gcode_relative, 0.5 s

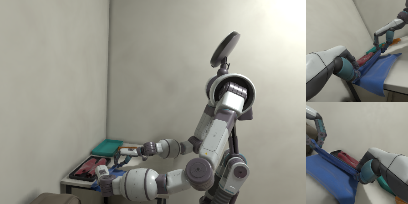R 698 95 54, 53 3 -85, 84 7 53, 0, tips 20 49 152, 27 65 155, 6 64 154. L 726 304 50, 34 -54 -77, -55 55 -63, 0, tips 22 -49 153, 30 -67 154, 6 -61 154. Base. Camera 266 1400 704, 16 -98 -14, -98 -17 6

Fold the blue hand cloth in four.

T1 G91 G1 X-23.4 Y3.6 Z-9.7
T2 G91 G1 X-23.5 Y3.6 Z-9.9
